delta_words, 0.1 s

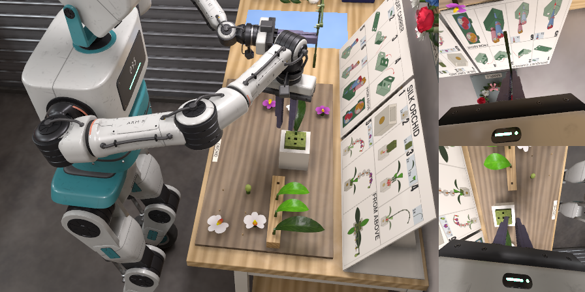R 121 986 932, 0 100 1, -94 0 35, 20. L 227 934 1227, 99 0 -15, 15 1 99, 4. Base. Camera 1149, -4 75 66, 100 6 0

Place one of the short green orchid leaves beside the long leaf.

R left 39 down 8 near 22 cw 18 tipleft 1 L right 0 tipaway 0 close 4 B500500500
